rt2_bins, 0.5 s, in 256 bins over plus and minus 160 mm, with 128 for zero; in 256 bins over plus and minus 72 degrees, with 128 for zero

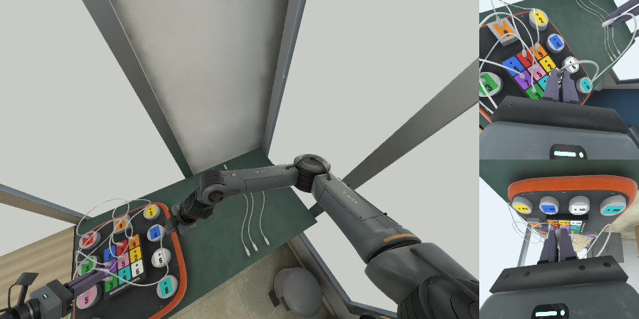R 454 130 1053, 16 64 -75, -97 -2 -23, 10. L 422 365 1053, 31 -62 -72, -72 -65 25, 10. Base. Camera 224 -33 1670, 51 -27 -82, -46 -89 0

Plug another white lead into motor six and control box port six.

0 108 182 98 129 148 120 254 127 106 102 141 110 127 254 128 128 128
